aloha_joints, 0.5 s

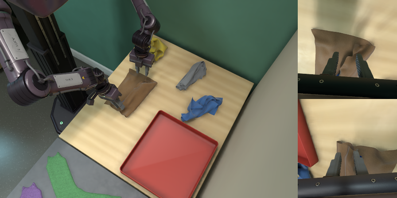R joints 58 27 -127 92 -9 -50 40, 397 -86 847, 49 7 -87, -87 0 -49, 26. L joints 11 28 -39 88 -59 -55 17, 391 123 872, 9 -10 -99, 98 18 7, 37. Torso joints 946. Base. Camera 799 -510 1957, -24 42 -88, 85 53 2
[0.189, 0.489, -0.686, 1.541, -1.025, -0.956, 0.290, 0.34, 1.016, 0.474, -2.217, 1.608, -0.154, -0.880, 0.701, 0.23, 0.946, 0.000, 0.000, 0.000]

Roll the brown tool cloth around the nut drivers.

[0.165, 0.505, -0.699, 1.556, -1.049, -0.944, 0.277, 0.34, 1.012, 0.534, -2.129, 1.688, -0.351, -0.818, 0.778, 0.35, 0.947, 0.000, 0.000, 0.000]
